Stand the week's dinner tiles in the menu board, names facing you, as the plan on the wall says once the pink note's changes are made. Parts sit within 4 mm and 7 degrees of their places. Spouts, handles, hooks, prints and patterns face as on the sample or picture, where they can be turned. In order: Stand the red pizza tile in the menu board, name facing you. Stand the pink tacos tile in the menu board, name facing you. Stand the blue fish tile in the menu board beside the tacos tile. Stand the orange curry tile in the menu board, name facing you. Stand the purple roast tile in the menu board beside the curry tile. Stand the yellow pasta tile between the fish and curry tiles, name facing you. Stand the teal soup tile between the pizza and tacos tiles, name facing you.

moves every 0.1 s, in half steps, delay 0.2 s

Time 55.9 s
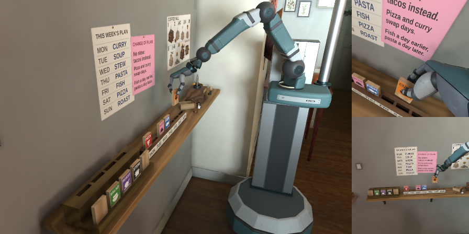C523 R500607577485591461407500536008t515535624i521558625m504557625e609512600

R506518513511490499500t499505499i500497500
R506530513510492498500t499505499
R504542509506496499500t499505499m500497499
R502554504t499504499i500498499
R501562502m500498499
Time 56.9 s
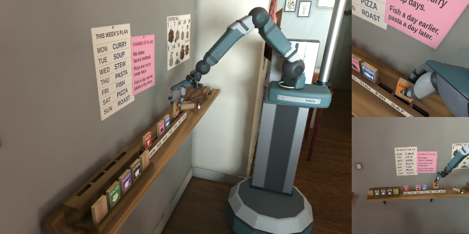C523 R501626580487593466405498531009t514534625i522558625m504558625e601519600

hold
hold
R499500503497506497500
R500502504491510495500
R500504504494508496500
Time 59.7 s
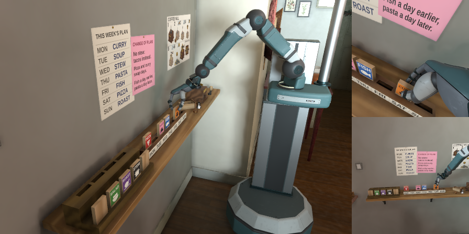C523 R502626581487592463407501536022t515528625i521565626m504565625e600520600

R551460525504500498500
R568480533504500500500
R564494530504498500500i500499500
R548498522504498500500
R523500511
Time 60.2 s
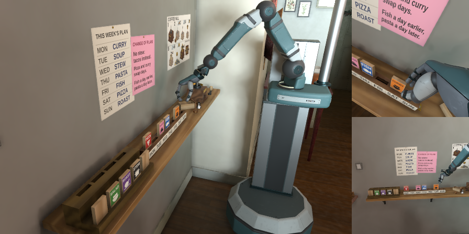C523 R515619587487593466407500536022t515528625i521565626m504565625e613510603

hold
R500500500
hold
hold
B503500500
B510500500
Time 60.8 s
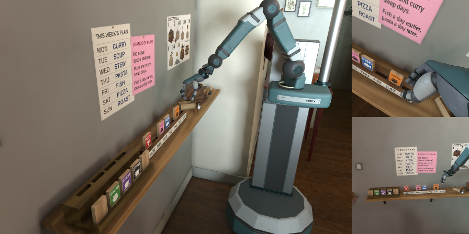C523 R518619589487594467406500535021t515528625i521564626m504565625e615508604

B517500500
B524500500
B531500500
B537500500
R499502498 B543500500
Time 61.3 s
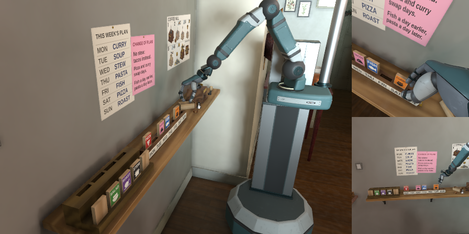C523 R514619578487594467406500535021t515528625i521564626m504565625e611509594

B548500500
B554500499
B558500499
B562500500
B566500500
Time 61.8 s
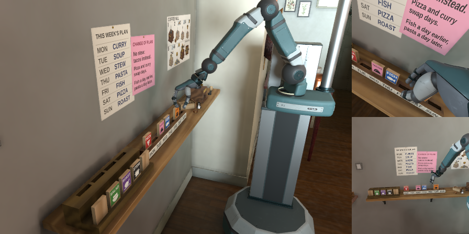C523 R503619552487594467406500535021t515528625i521564626m504565625e601509569

B569500500
B571500499
B572500500
B573500500
B573500500
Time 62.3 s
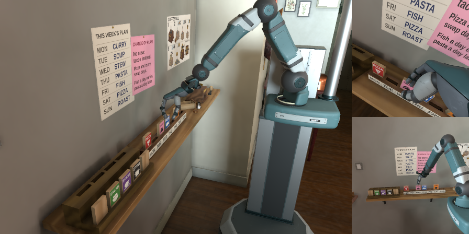C523 R490619516487594467406500535021t515528625i521564626m504565625e588509535

B572500499
B571500499
B569500500
B567500500
B564500500
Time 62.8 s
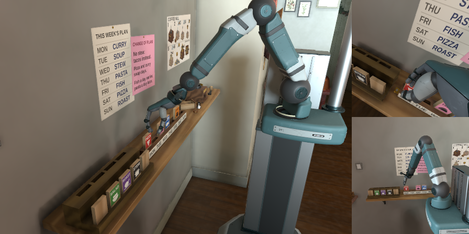C523 R477619484487594467407500536021t515528625i521564626m504565625e574509499

B560500500
B555500500
B550500499
B545500499
B539500500
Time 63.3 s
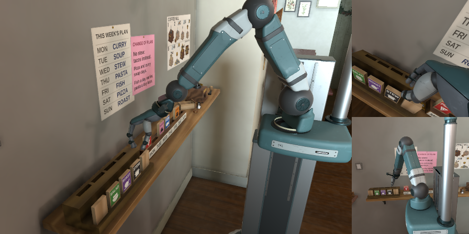C523 R465619453487594467407500536021t515528625i521564626m504565625e563509469

B532500500
B526500500
B519500500
B512500500
B505500500
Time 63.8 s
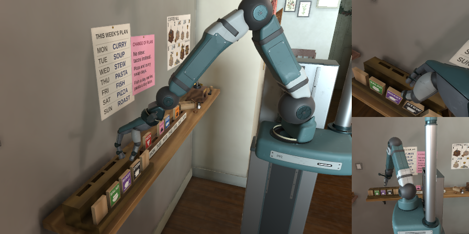C523 R459619439487594467407500536021t515528625i521564626m504565625e557509454

hold
hold
hold
hold
R498520492
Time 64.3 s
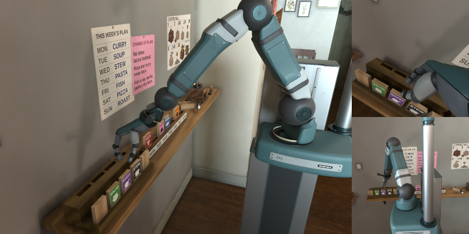C523 R459619439487594467407500536021t515528625i521564626m504565625e556509453

R499540483498500501500
R497552484498500501500
R498552492t500502500i500498500
R501548497t500506499i500495499m500498500
R499540498t500506500i500494500m500495500
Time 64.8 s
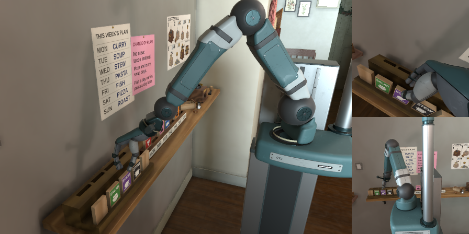C523 R459629436487593466406500535021t515529625i521564626m504565625e550513452

R499526498500500500500t500505500i500494500m500495500
R500510500t500504500i500495500m500495500
Rt500501500i500497500m500495500
Rt500500499i500499500m500495500
R500502500t500502499i500497499m500499499
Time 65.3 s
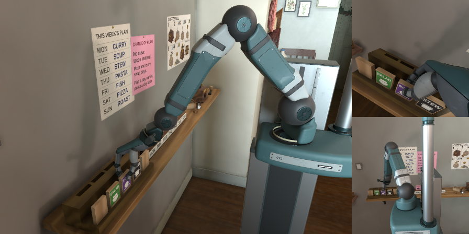C523 R459635436487593466406500535010t515533625i521558626m504558626e546516451

Rt500507498i500495498
Rt501511498i500493498m500499499
Rt501511497i500494498m500498499
R500496500
R500482500t500508498m500497499
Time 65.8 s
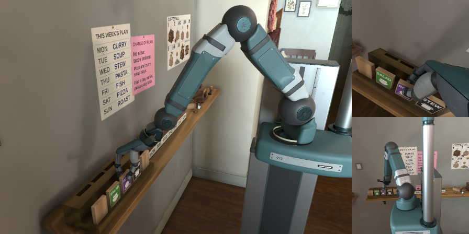C523 R459635436487593466406500535008t515535624i521557626m504559625e546516451

R500464500
R500444500
R500430500
R498414501
R491408500
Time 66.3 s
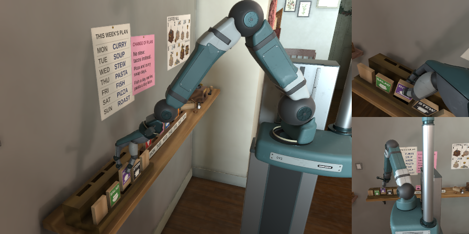C523 R459622436487593466406500535008t515534625i521557626m504558626e553511452

R463424495
R435452493
R432480492
R448492493
R474496496
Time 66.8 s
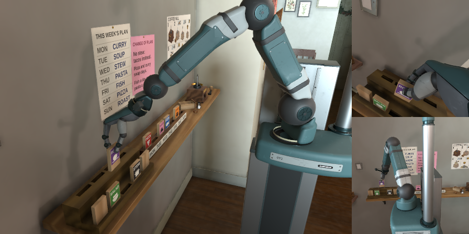C523 R448608435488593466406500535008t515534625i521557626m504558626e555509452

R491498500
R498500501
hold
Rt501509497
B497500500
B491500500
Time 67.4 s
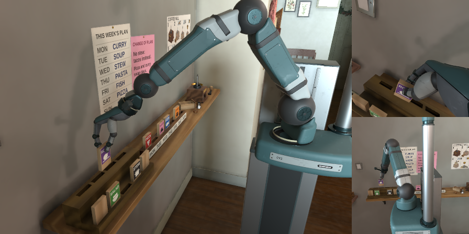C523 R444607434487593466406500535008t515534625i521557626m504558626e553511452

B483500500
B476500500
B470500501
B464500501
B457500501
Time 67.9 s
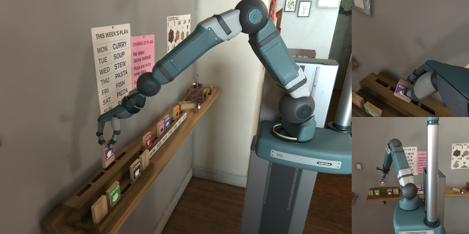C523 R447607442487593466406500535008t515535624i521557626m504558626e556511461

B452500500
B447500501
B442500501
B438500501
B435500501
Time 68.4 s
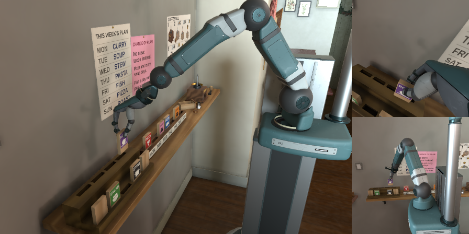C523 R457607467487593466406500535008t515535624i521557626m504558626e566511486

B432500501
B429500501
B428500501
B427500501
B427500501
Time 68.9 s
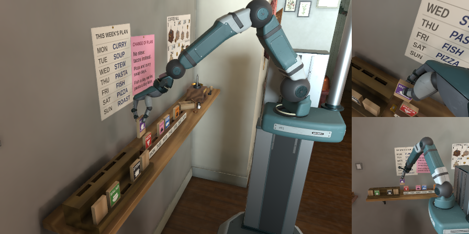C523 R469607498487593466406500535008t515535624i521557626m504558626e579511520

B426500501
B428500501
B430500501
B432500501
Rt502509498 B434500501
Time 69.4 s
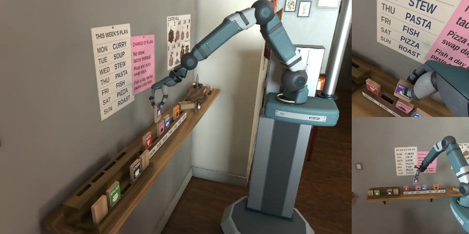C523 R484607535487593466406500534008t515535624i521557626m504558626e593511556

B439500501
B442500501
B447500501
B452500501
B458500501
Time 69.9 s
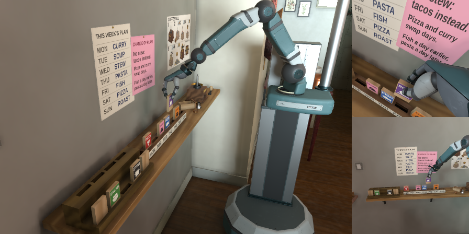C523 R497607568488593466406500534008t516535625i521557626m504558625e605511587

B464500501
B470500500
B476500500
B483500500
B490500500
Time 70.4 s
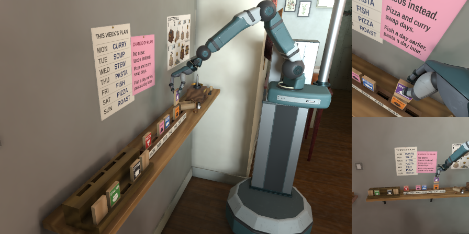C523 R503607585488593466406500534008t516535625i521557626m504558625e611511604

hold
hold
R505502515502502499500
R511506534501504497500t501508498
R516522543503506497500t501507498i499495498
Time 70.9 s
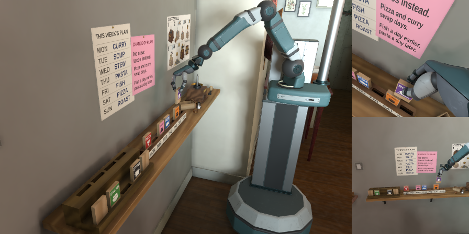C523 R504607587488593466406500534008t516535625i521557626m504558625e612511607

R515540542503506497500t501506498
R508558527m500498499
R503566512
R501556502t501506498i500496499
R500540500m500499499
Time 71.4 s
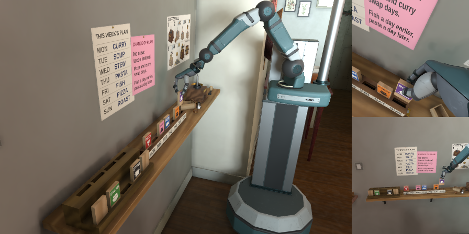C523 R507619596489594468407502537008t516534625i521557626m504558625e609513609

R500522500
Rt500505499
hold
hold
R502500499501498502500
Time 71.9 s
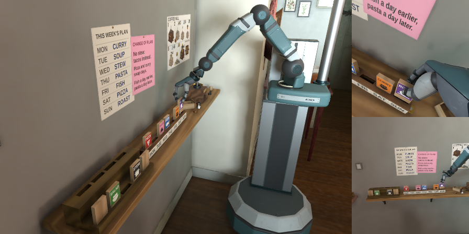C523 R507625596489594468407502537009t516534624i521557626m504558625e606516609

R504504498502498504500
R502510499502498504500
R500514500
R500518500
R501518502
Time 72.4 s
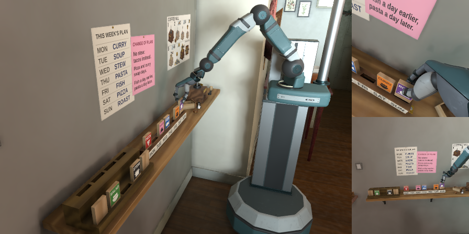C523 R507626596487594468407499536009t515534625i521557626m504558625e605516609

R502516504
R502516504
hold
hold
hold
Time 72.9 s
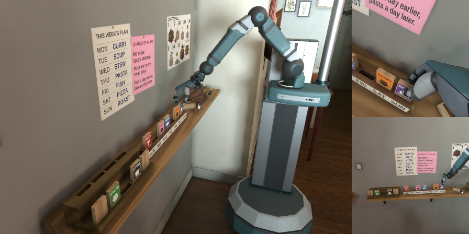C523 R508631597487594469407499536009t515534625i521557626m504558625e603518609

Rt500504499i500497499m500499500
R500500500t500501500i500499500
Rt500499500i500501500m500501500
Rt500497500i500503500m500503500
Rt500495500i500505500m500506500
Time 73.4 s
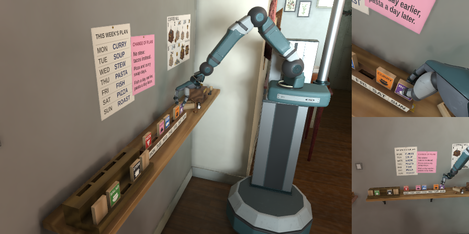C523 R508631597487594469407499536010t515533625i521558626m504558625e603518609

Rt500494500i500508500m500506500
Rt500497500i500506500m500504500
Ri500503499
hold
hold
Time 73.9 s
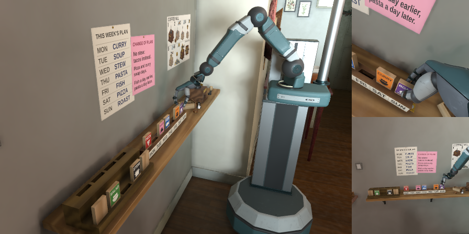C523 R508631597487594469407499536022t515528625i521565626m504565625e603518609

R500496500
R500480500
R501462502
R509450514500502500500
R516448530500506500500
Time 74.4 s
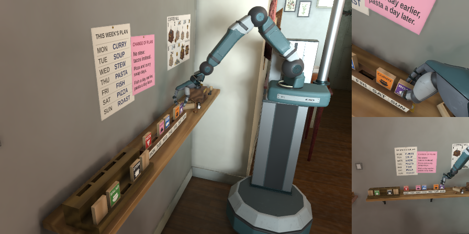C523 R508627597487594469407499536022t515528625i521565625m504565625e605516609

R530464555500510500500
R540482576502514499500
R544492586508508494500
R542494586515500489500
R541494585520490482500
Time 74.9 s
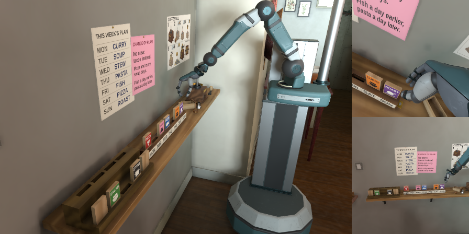C523 R515619610485594471410499543022t515528625i521565625m504565625e615509614

R537494580523484478500
R529496564521478479500
R519496546519474480500
R509498524518470481500
R500500509516468482500
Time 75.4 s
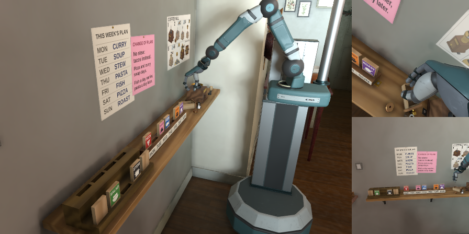C523 R525617630503599488405507532022t515528625i521565625m504565625e618507619

R497500499514468483500
R497500497512468483500
R498500496512468483500
R498500496512468483500
R498502496510466484500
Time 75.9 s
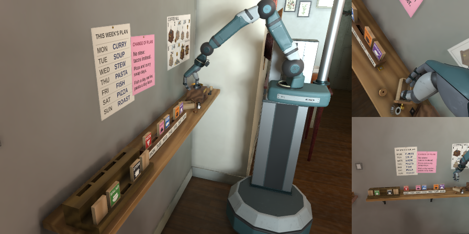C523 R526617632522597507402522502022t515528625i521565625m504565625e614510619

R498502496510466484500
R498500496508466483500
R498500496508466483500
R498500496509466485500
R498502496507466486500
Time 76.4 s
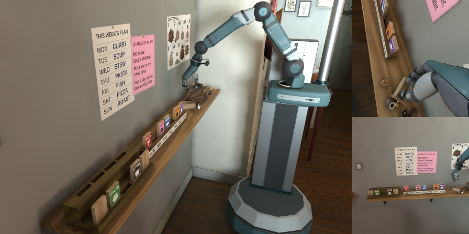C523 R526617632531592524411537474022t515528625i521565625m504565625e609513619

R498502496506466484500
R501502497506464484500
R501500497504464485500
R501500497504464485500
R499500498502466486500
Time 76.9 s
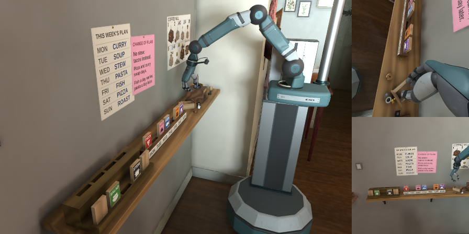C523 R526617632533586539427549452022t515528625i521565625m504565625e604517618

R499502498502466486500
R501500497500464487500
R502500499500464487500
R502500499500464485500
R502500499498466486500
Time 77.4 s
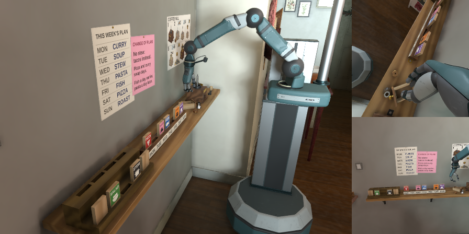C523 R526617632528581552457559432022t515528625i521565625m504565625e600521618

R501502497498466486500
R502500499496464486500
R502500499496464486500
R502500499495466485500
R502500499493466485500
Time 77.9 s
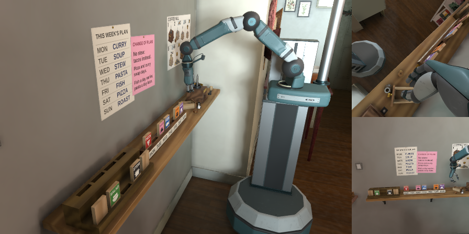C523 R526617632520579558490561421022t515528625i521565625m504565625e596525617

R500500500493466485500
R500498500491466486500
R502500499491466486500
R502500499490466487500
R503500501490468487500
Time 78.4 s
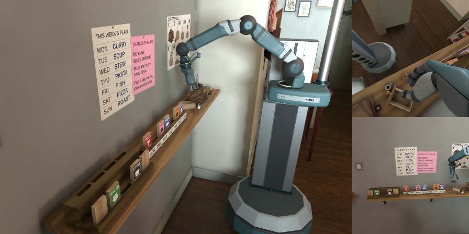C523 R525617632513580558520556419022t515528625i521565625m504565625e592529617

R503500501490472487500
R500500500493478490500
R499500498496488495500
hold
hold
